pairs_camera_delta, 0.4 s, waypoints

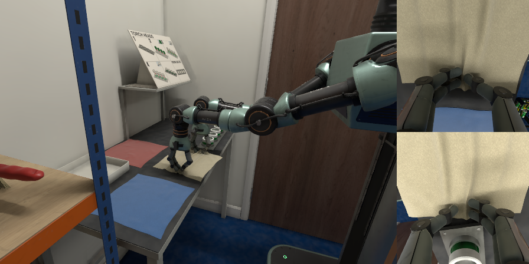R 8 91 1068, -4 94 35, -90 -19 40, 17, tips 0 -17 145, 12 17 146, -12 17 146. L -77 151 898, -4 94 35, 92 18 -36, 3, tips 0 10 142, 12 -10 144, -12 -10 144. Base. Camera 1216, 3 -94 -34

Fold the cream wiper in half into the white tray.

R: position x=+0 y=+1 z=+0 rotation rx=+0.0 ry=+0.0 rz=-0.1 grip=-17 thumb thumb_x=+0 thumb_y=+24 thumb_z=-11 index index_x=+0 index_y=-21 index_z=-7 middle middle_x=+0 middle_y=-20 middle_z=-7 | L: position x=+0 y=+0 z=+0 rotation rx=+0.1 ry=-0.1 rz=+0.2 grip=-3 thumb thumb_x=+0 thumb_y=-12 thumb_z=-4 index index_x=+0 index_y=+10 index_z=-2 middle middle_x=+0 middle_y=+10 middle_z=-2
